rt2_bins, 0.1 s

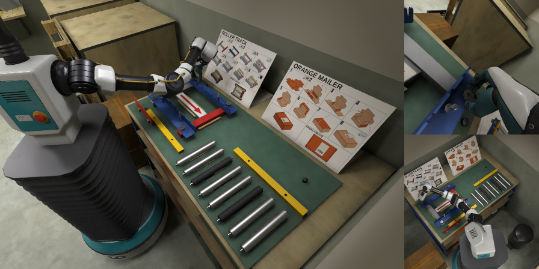R 486 -564 61, 0 0 -100, 73 68 0, 24, tips 12 26 124, 23 65 125, 6 65 125, -10 41 66, -21 39 60. Base. Camera -639 -605 757, 69 3 -73, -3 -100 -6

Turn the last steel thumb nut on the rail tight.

0 128 134 128 128 128 128 199 129 129 128 128 128 128 128 128 128 128 128 128 128 128 128 128 128 128
